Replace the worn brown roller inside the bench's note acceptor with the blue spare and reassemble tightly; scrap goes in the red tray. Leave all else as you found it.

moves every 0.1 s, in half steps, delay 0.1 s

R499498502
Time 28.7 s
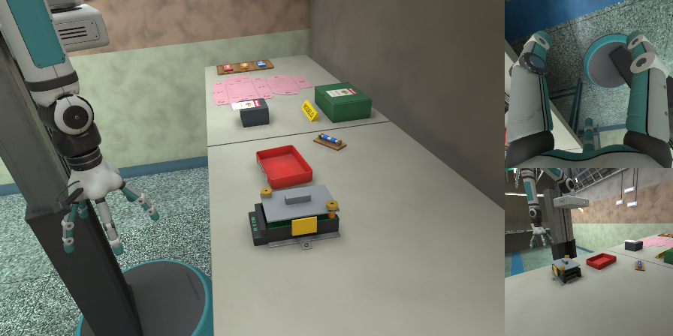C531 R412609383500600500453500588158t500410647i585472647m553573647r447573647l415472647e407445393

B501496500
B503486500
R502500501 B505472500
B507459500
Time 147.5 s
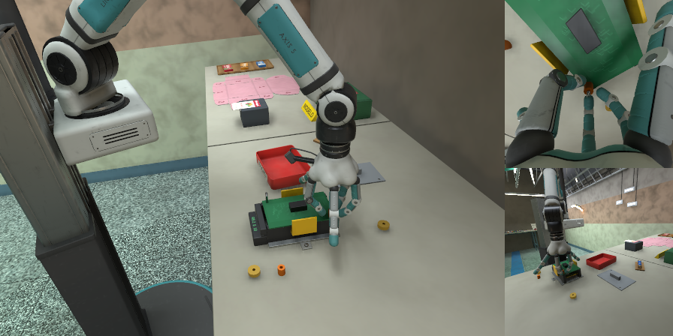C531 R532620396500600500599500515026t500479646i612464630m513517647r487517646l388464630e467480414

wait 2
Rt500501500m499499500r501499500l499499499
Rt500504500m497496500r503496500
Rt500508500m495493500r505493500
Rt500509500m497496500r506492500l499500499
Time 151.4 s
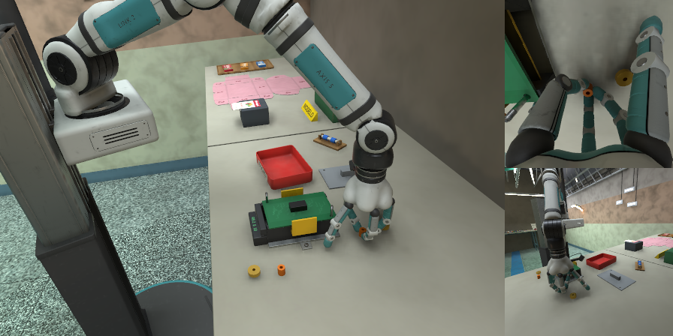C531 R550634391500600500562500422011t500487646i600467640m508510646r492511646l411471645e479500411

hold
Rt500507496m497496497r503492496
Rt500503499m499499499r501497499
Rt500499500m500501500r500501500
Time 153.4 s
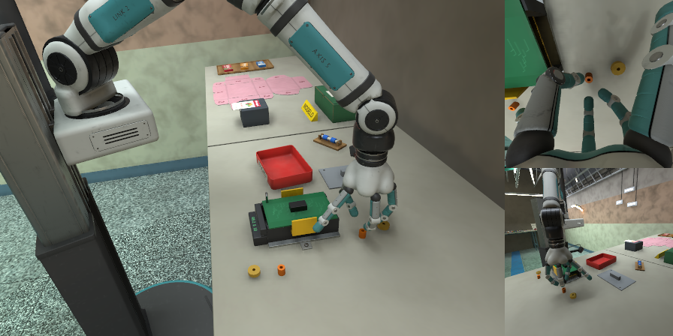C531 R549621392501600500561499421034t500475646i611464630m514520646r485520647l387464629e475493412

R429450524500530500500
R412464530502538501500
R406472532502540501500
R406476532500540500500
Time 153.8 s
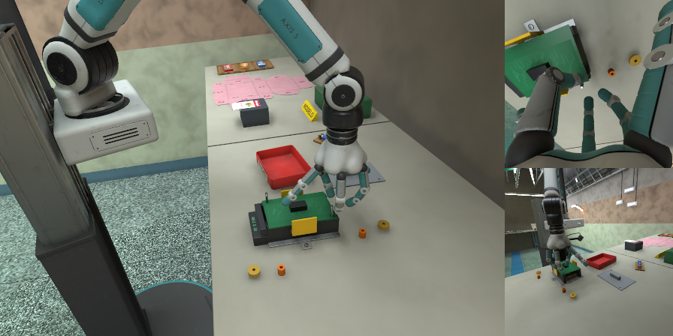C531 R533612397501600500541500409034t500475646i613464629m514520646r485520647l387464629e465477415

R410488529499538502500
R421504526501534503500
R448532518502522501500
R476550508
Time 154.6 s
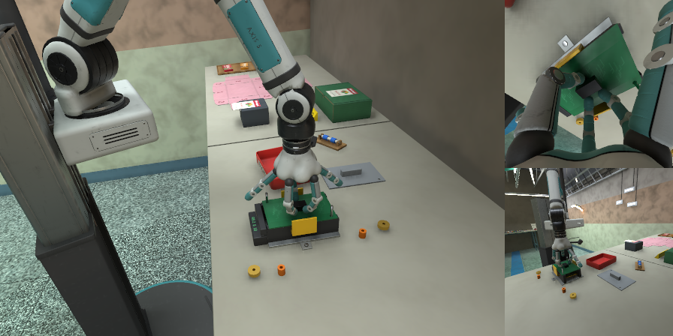C531 R514621404500600500514500401034t500475646i613464629m514520646r485520647l387464629e461472417

hold
Rt500501500m500499500r501498499
Rt500504500m497496500r504495499
Rt500508500m495493500r505493500
Rt500510500m494491500r507491500
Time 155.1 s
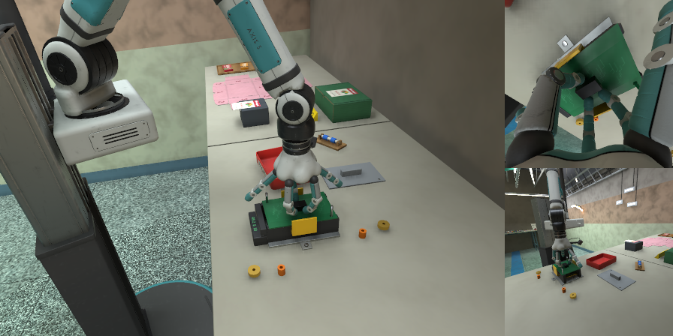C531 R514620404500600500514500401031t500476646i613464629m514519646r486519646l387464629e461472417

Rt500511500m494491500r506492500
Rt500506496i498500502m497496496r503495496l501500501
Rt500513490i494502505m493490491r506490491l504501503
Rt500519484m490485486r510485486l506502505
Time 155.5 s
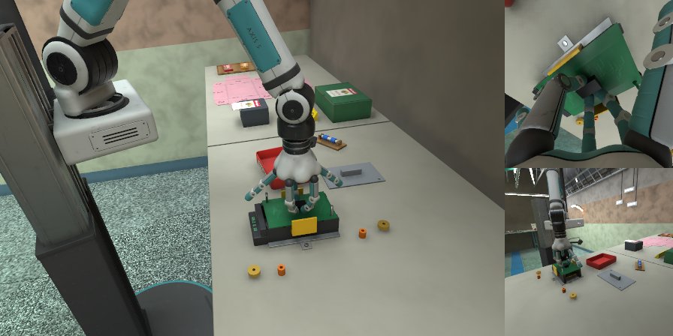C531 R514620404500600500514500401021t500481649i613464629m510515649r490515649l387464629e460471417

Rt500519487i494502505m491486489r509485489l506502505
Rt500520488i494502505m492485491l506502505
R497494501i494502505m493486492l506502505
R498480499i494502504r507485491l506502505
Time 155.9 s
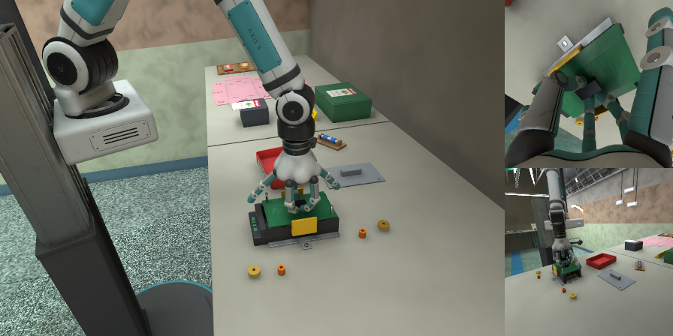C531 R514621404500600500514500401018t500482645i606466635m508514645r491514645l394466635e461472417

R498464499i494502504l506502504
R497450501i493502504m493485491l506502504
R499444502i493502504m494485491l503501502
R512444507i493502504r506484491l504501502
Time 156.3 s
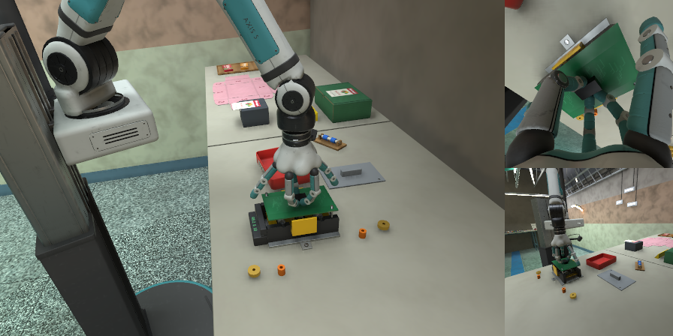C531 R514614404500600500514500401018t500482645i599468640m508514645r491514645l401468641e457468418

R530452511
R559482522i495501502
R582512529l503501502
R591530532i497501501m495484492r506484491l504501502
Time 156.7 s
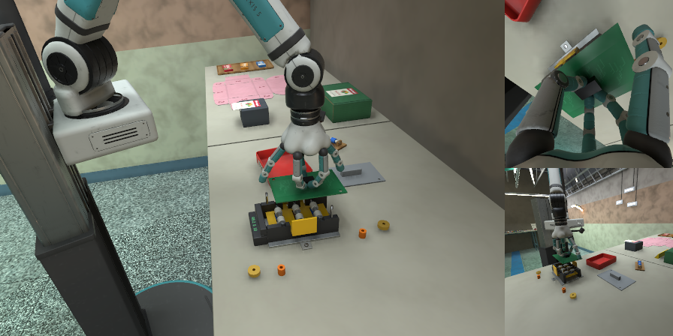C531 R521605406501600500514500401018t500482646i592470644m509514645r491514645l405469643e455466420

R591534532
R589534533
R589532533
R589532533t500521487r505484491l502501500
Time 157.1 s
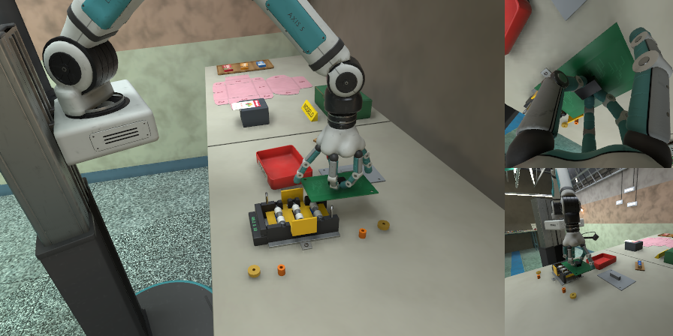C531 R541613413500600500514500401018t500481646i589471645m509513646r491514645l409470645e469479423

R583536530
R562544524
R540550514
R519542508
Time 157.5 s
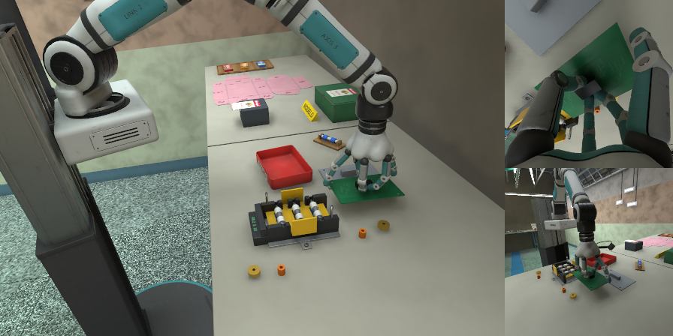C531 R560623420500600500514500401018t500481646i589471645m509513646r491513645l411471645e481499426

R505530503m496484491r504483491
R500514500
hold
hold
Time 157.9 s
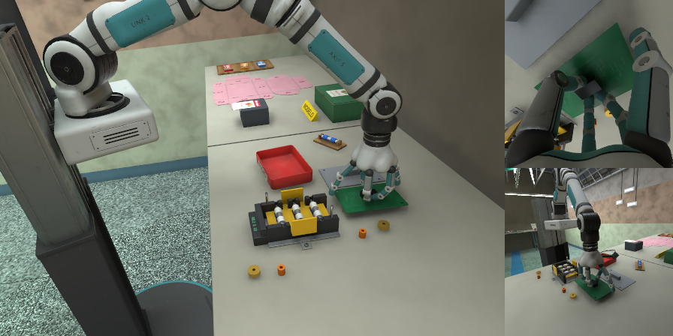C531 R562629421500600500514500401018t500481646i589471645m509513646r491513645l411471645e482502426

hold
R497506501
R497514501
R497516501m497483491r503483491
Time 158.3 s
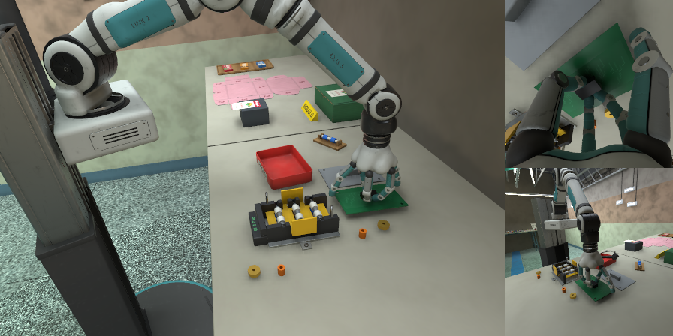C531 R562631421500600500514500401018t500481646i589471645m509513645r491513645l411471645e482503426

R498514499
hold
hold
hold
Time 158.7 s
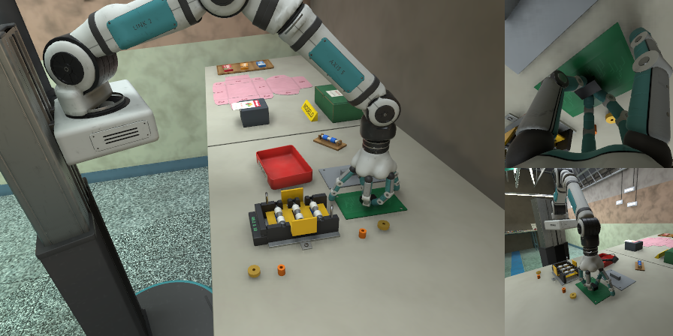C531 R562633421500600500514500401018t500481646i589471645m509513646r490513645l411471645e483505426

R497498501
Rt500516491m498487494r502487494
Rt500506497m499496498r501495498
R497496501t500499500m501500500r500501500
Rm501500500
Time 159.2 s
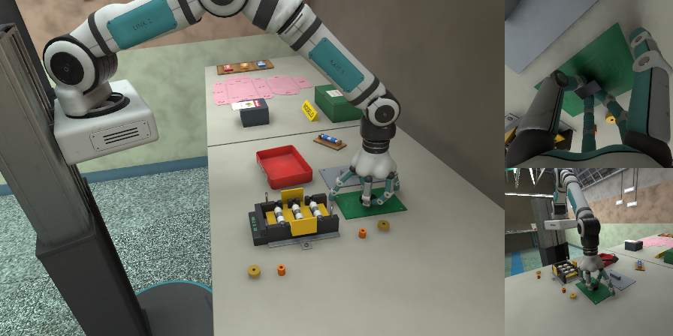C531 R562633421500600500514500401019t500480646i589471645m509514646r490514646l411471645e483505426

R498494499m501500500r499500500
R498494499t500500499m501500499r499500499
Rt500497500i503499499m503503500r497503500l497499499
R497494501t500493500i510497495m506508500r494507500l490497495
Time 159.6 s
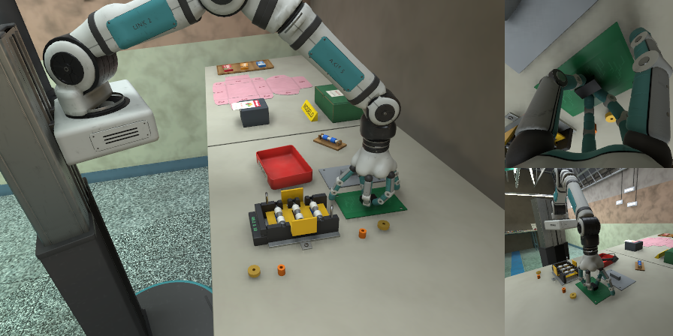C531 R562633421500600500514500401024t500478646i589471645m510515646r489515646l411471645e483505426

Rt500488500i513496492m508511500r492510500l487496493
R497492501t500488500i513496492m508511501r492511501l487496492
R497486501t500488500i513496491m508510501r492511501l488496492
R497474501t500489501i510497493m508510501r493510501l490497493
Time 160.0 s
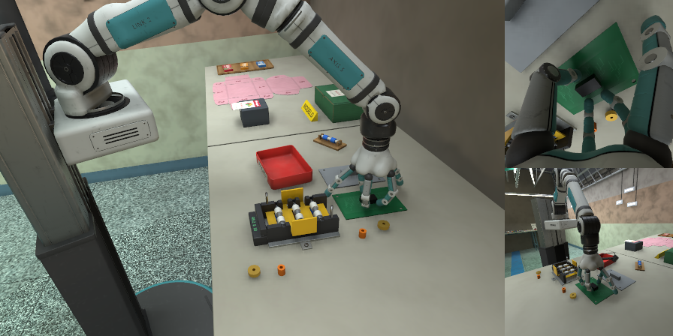C531 R562631421500600500514500401048t500466646i602467637m518525646r482525646l398467638e483504426

R496464500t500489500i508497493m508510500r493510500l492497493
R490456497t500489500m507510500r493510500l495498495
R482452495t500489500m507510500r493510500
R469456490500506500500t500489500i504499496m507510500r493510500l498499498
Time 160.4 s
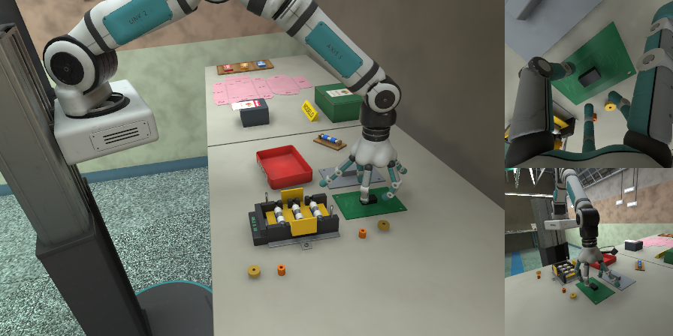C531 R561624420501600500514500401076t500453647i610464632m526537647r474536647l391464633e481499426

R454464485500510500500t500488500i504499496m507510500r492510500l498500498
R442472481500510500500t500488500m507510500r492510500
R438478481499510502500t500488500m507510500r492510500
R436482480499510502500t500489500m507510500r493510500l498499498
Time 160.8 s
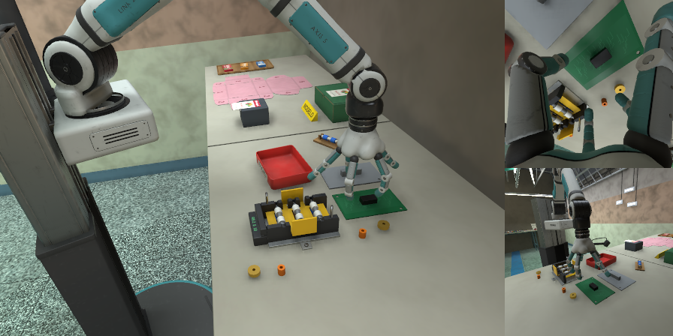C531 R550617417501600500508500400104t500439647i610464632m535548647r465548647l393465634e475488425

R436484480500510500500t500489500m507510500r493510500
R436484480500512500500t500489500m507510500r493510500
R436482480500512500500t500490500m507509500r494509500
R438482481500510500500t500494500
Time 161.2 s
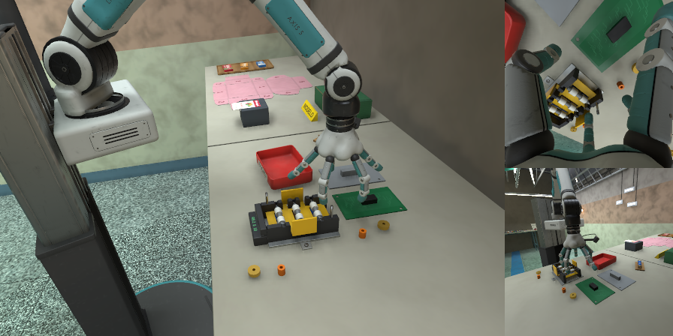C531 R537614413501600500499500400132t500425647i610464632m543560647r457559647l394465635e468478423

R436482480501510503500
R436482480501510503500
R436482480500510500500
R436484480500510500500
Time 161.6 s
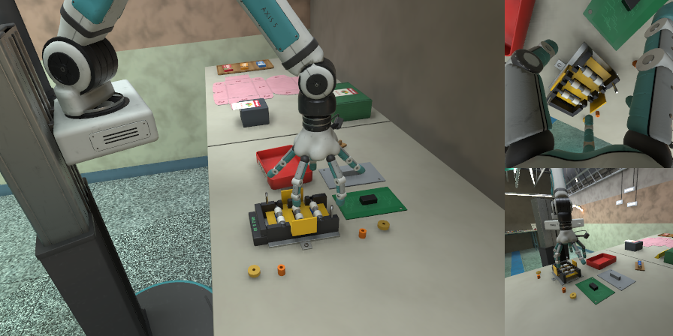C531 R523610408500600500492500400142t500421647i610464632m546564647r454564647l393465635e460470421

R438486481499510502500
R444500482499510502500
R454518485500508500500
R472534490500504500500
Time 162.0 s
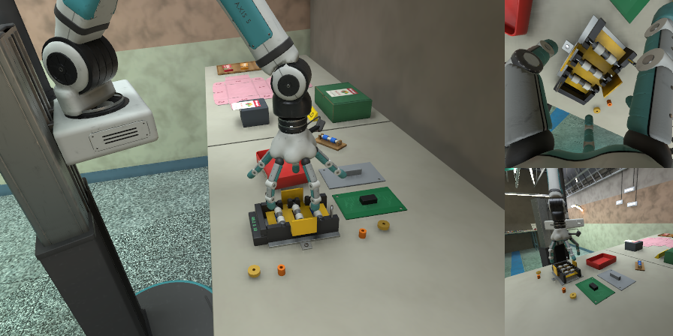C531 R510610404500600500484500401142t500421647i610464632m546564647r454564647l393465635e452464419

R487542495
R494538499
R497532501
R498522499
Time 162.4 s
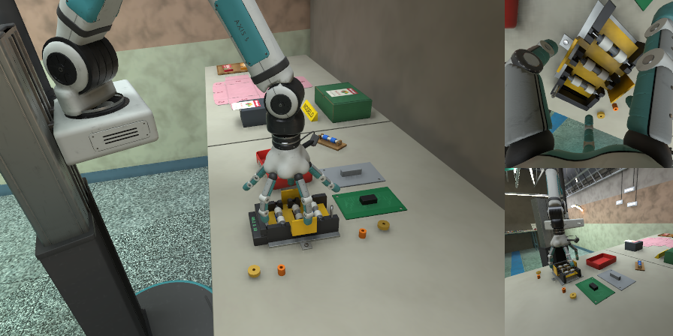C531 R508618403500600500483500401142t500421647i610464632m546564647r454564647l393465635e456468417

R498514499
R498506499
hold
hold
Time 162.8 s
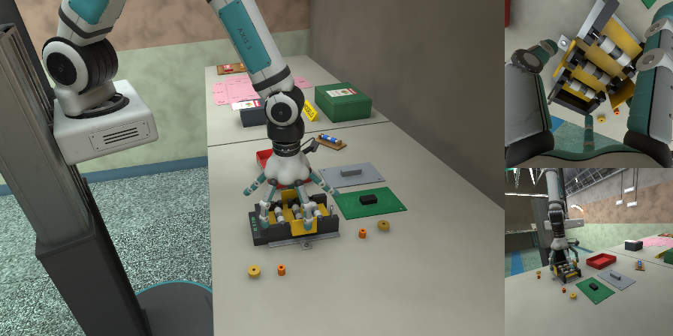C531 R508621403500600500483500401142t500421647i610464632m546564647r454564647l393465635e459470417

R499498502
Rt500503500i503499497r500500499l494498494
Rt500506500m498497500r502497500
Rt500509500m496494500r504494500
Rt500510500m494492500r506492500
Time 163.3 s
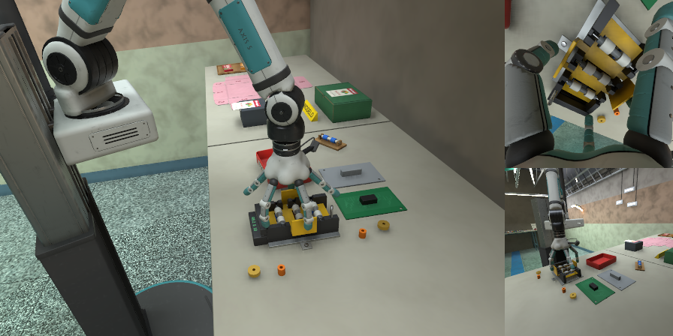C531 R508621404500600500483500401140t500423647i610464632m546564647r454563647l392465634e459470417

Rt500508500m494492500r507491500
Rt500506500m494491500r507491500
Rt500492500m501501500r506491500
Rt500498500i502499498m499497500r501498500l496499496
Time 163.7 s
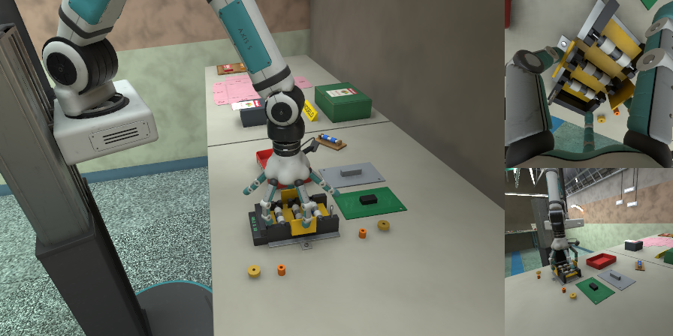C531 R508621404500600500483500401121t500431647i610464632m541557647r462553647l392465633e459470417

Rt500508501i499500500m494492501r503495500l498500498
Rt500520500i497501503m489485500r507490499l501500501
Rt500520500i494502505m488484500r508488499l504501503
Rt500523498i495502504m486478498r510486498l504501503
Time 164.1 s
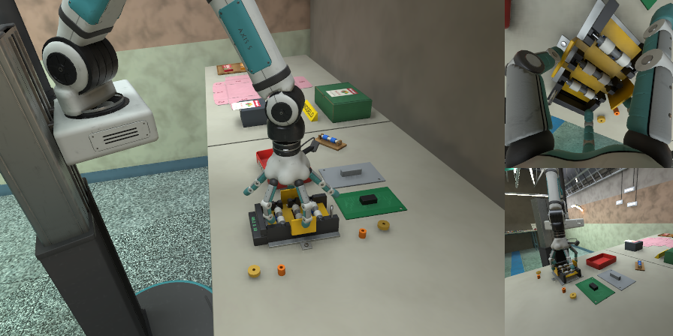C531 R508621403500600500483500401115t500432647i608465634m540557647r466547647l393465635e459470417

Rt500523497i495502504m485476497r507490498l505502504
Rt500523497i495502504m485474497r506493498l506502504
R496496498i495502503
R496482498500502500500i497501502m486472498r501499500l503501502
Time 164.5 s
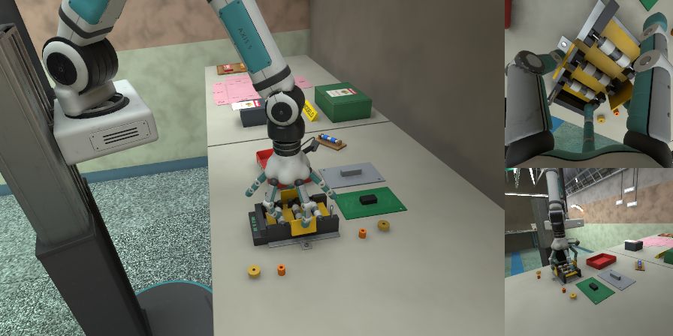C531 R508621404500600500483500401102t500435647i602467638m539559646r476533644l398467639e459470417

R496464498l503501502
R496450500i497501502l504501502
R497442501
R498440499
